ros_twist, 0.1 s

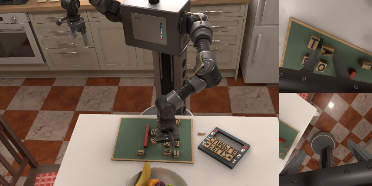R 371 -301 1191, 0 0 -100, -34 -94 0, 110. L 583 307 810, -1 0 -100, 54 -84 0, 41. Camera 1389 721 1999, -62 -42 -66, -48 87 -10

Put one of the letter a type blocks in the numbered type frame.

right_twist: {linear: {x: 0.000, y: 0.000, z: 0.000}, angular: {x: 0.00, y: 0.00, z: 0.00}}
right_gripper: {position: 0.110}
left_twist: {linear: {x: 0.007, y: -0.006, z: -0.009}, angular: {x: 0.00, y: 0.00, z: 0.00}}
left_gripper: {position: 0.041}
